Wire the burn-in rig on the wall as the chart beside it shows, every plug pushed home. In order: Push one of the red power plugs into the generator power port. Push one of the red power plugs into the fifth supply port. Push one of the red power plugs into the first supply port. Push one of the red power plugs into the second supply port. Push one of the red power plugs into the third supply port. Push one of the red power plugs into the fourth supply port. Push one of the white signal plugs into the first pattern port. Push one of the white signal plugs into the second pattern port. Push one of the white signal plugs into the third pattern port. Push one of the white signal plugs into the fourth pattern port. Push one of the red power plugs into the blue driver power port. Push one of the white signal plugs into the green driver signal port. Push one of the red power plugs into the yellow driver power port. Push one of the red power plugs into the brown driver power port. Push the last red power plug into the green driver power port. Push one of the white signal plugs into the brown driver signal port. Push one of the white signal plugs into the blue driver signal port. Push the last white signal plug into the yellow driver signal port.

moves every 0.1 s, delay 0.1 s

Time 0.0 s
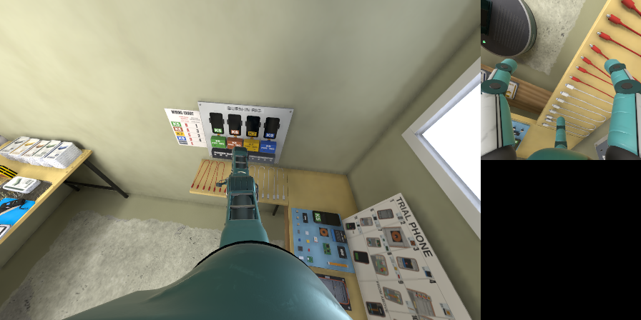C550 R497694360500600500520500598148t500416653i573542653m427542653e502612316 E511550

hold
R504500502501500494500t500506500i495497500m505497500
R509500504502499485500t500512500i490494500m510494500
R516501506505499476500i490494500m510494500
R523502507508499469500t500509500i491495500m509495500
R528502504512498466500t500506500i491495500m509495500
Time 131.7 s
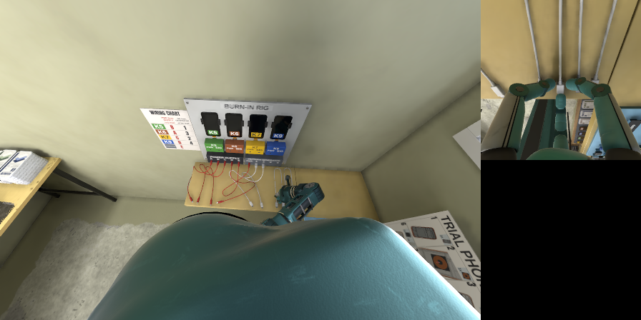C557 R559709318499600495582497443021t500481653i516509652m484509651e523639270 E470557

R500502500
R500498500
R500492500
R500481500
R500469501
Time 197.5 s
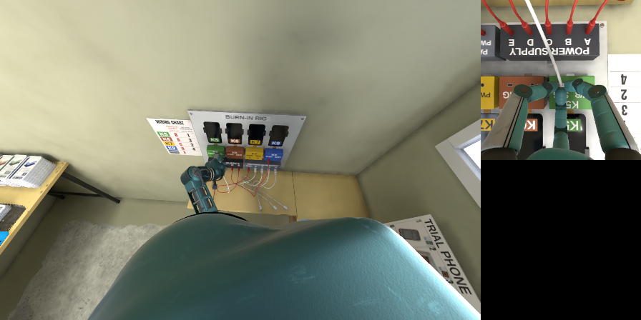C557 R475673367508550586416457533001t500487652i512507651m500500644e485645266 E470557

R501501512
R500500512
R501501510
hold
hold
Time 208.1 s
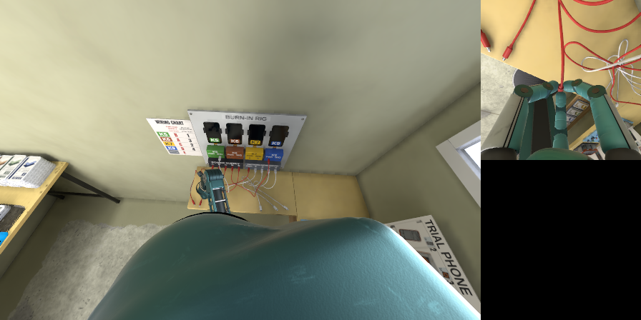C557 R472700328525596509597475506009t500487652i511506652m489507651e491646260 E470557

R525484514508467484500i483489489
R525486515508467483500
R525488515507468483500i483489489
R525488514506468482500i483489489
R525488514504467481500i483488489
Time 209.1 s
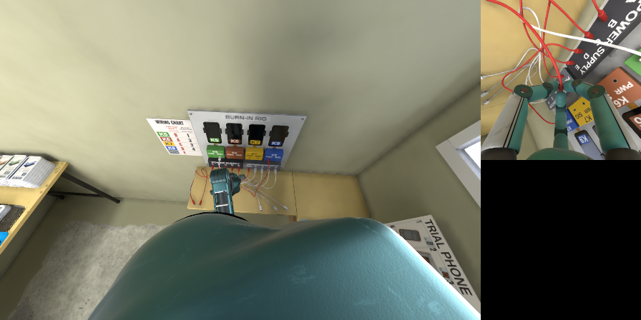C557 R499684346527569568501430571008t500488651i511506652m489506651e493647255 E470557

R520488516497470479500i484488489
R520487517496470478500i484488489
R518489517496472478500i484487489
R515491516496474480500t501514493i484487489
R510494514497479484500t501514493i484487489
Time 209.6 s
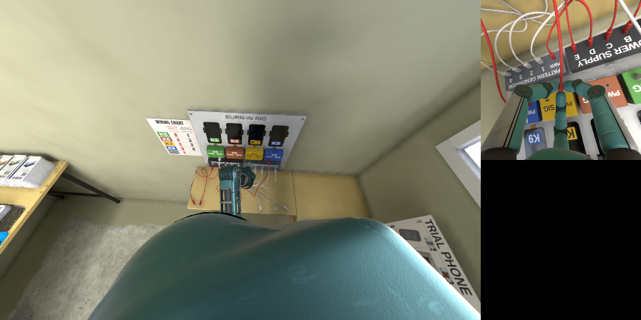C557 R510677355512565575437447556008t500488651i511506652m489506651e494647258 E470557

R506496511498485488500t501514493i484487489
R503498506499492493500t501512494i487488491m510494493
Rt501510495i490490493m507496495
Rt501510495i490490493
Rt501510495i490490493
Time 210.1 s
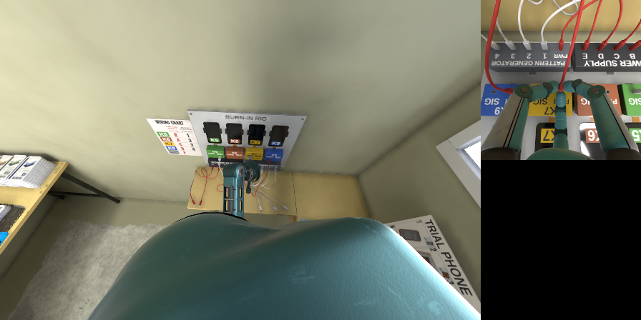C557 R513675359506567574416463540009t500487652i511506652m489507651e494646260 E470557

Rt501510495i489490493
Rt501510495i489489493
R500500501t501510495i489489493
Rt501510495i489489493
Rt501510495i489489492m507496496
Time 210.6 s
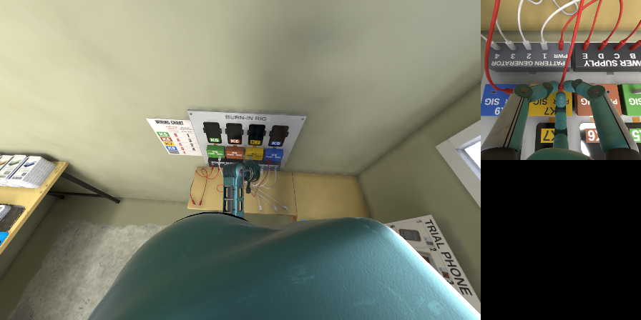C557 R513675359506567574416463540009t500487652i511506652m488507651e494646260 E470557

Rt501510495i489489492
Rt501511495i489489492
Rt501511495i489489492
R499500503i489489492
R499500507t501511494i489489492
R500500508t501511494i489489492
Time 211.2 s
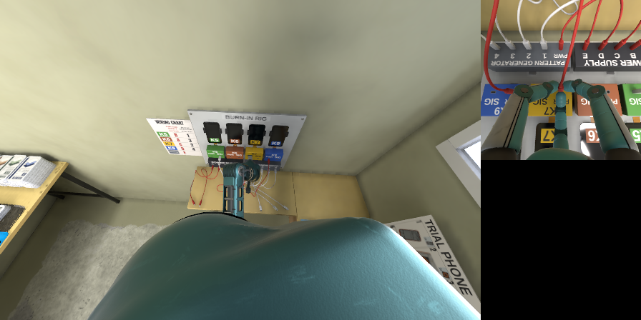C557 R513675360506567574416463540009t500487652i511506652m488507651e494646260 E470557

R500500506t501511494i489489492
R500499504t501511494i489489492
R500499503t501511494i489488492
R500499503t501511495i489488492m506496497
Rt501512494i488488491m507496496
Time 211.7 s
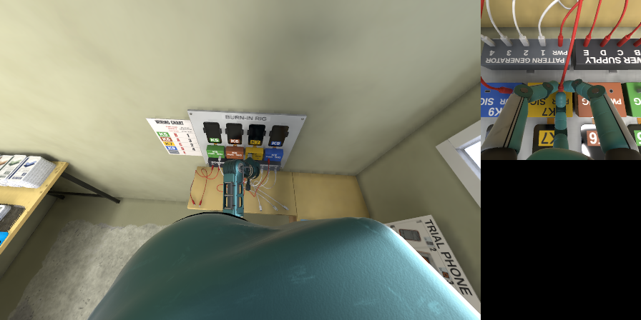C557 R513675363506567574416463540009t500487652i511506652m488507651e494646263 E470557

R500498502502499499500t501513493i487487490m509495495
R500498501506499499500t501515492i485486489m511493494
R500498500511500499500t501515492i485485488m512493493
R500498500516500499500t501515492i485485488
R500498500514500499500t501515492i485485488
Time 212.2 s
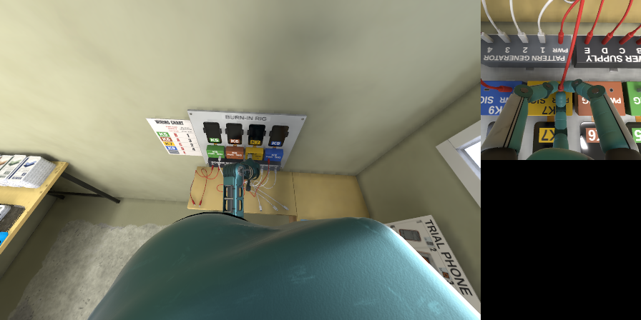C557 R513675363506561579416461537008t500488652i510506651m489506651e494646259 E470557

R500498500508500500500t501514492i486485489m509495494
Rt501514492i486485489m504497497
R500500501500500500500t501513493i488485490m501499499
Rt501515492i486484489m503498499
Rt501515492i486484489m503498499
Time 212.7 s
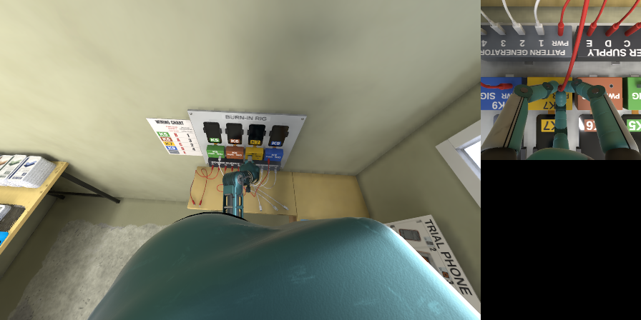C557 R513674363507550586415457531005t500487652i510506651m493504648e494647253 E470557

R500501501503500500500t502522487i478480481m510494494
R500503501508500499500t502524485i476479479m512493492
R500503502508501499500t502524485i476478478
R500501503504500500500t502524485i476478478
R500501505t502520488i478479481m508495495
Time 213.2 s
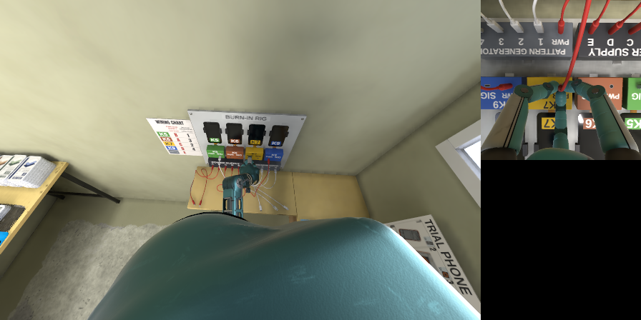C557 R513674363508543590415455528004t500488651i510506651m493504648e494647251 E470557

R500501506501500500500t502522486i477478478m510493493
R500501506t502523486i476477478
Rt502523485i476477477m510494494
Rt502523486i478478479m509494494
Rt502523486i478478480
R500500505t502523486i478478480m508495495
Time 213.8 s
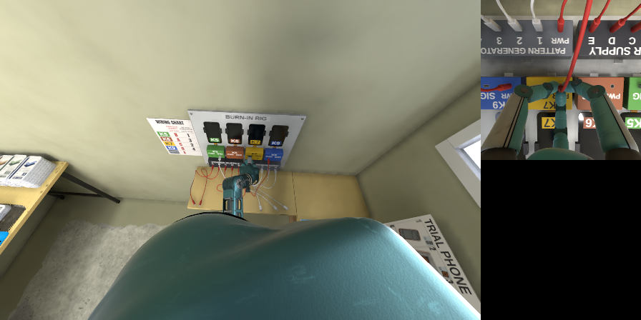C557 R513675364508541591415455528004t500488651i510506651m493504648e494647251 E470557

R500500506t502523486i478477479m508495495
R501501508500499500500t502523486i478477479
R501501510501498500500t502523486i478477479m507495496
R501501512t502523485i478477479
R500501513t502523485i478477479m506496497
R500501514t502523485i478477479m506496497
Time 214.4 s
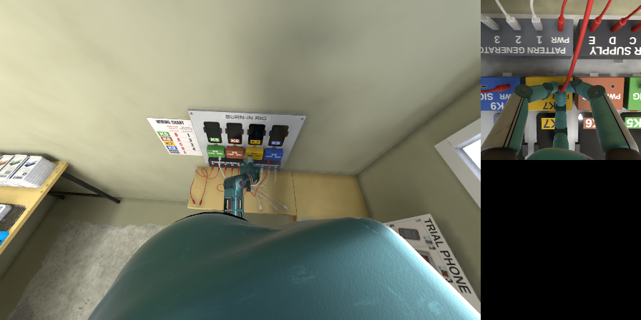C557 R514675366506541591415454526004t500488651i510506651m493504648e494647253 E470557

R500501512t500521488i474485481m519489486
hold
hold
R500501506
R500500501
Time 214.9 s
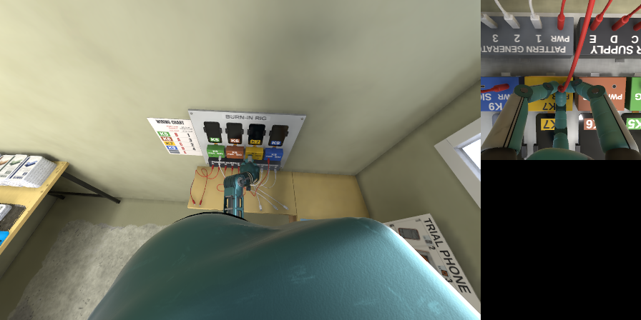C557 R514674367506541591415455526004t500488651i510506651m494504648e494647254 E470557

R500500499
R500501497
hold
Rt500516491i480488487m511493492
Rt500517490i479488485m513493490
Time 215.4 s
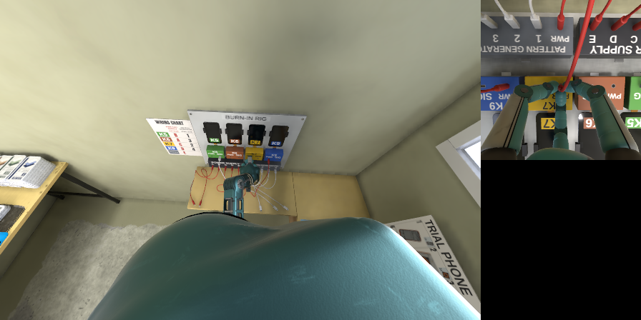C557 R513674364506540591415454526004t500488652i510506651m494503648e494647250 E470557

Rt500520488i476486482m515491488
R500500498t500516491i480489487m513493491
R500500499t500506497i493496496m504497497
R500500500t500499500i501500500m499500500
Rt500499500i501501500m499501500
Rt500498500i501501500m498501500
R499499495t500498500i502501500m498501500
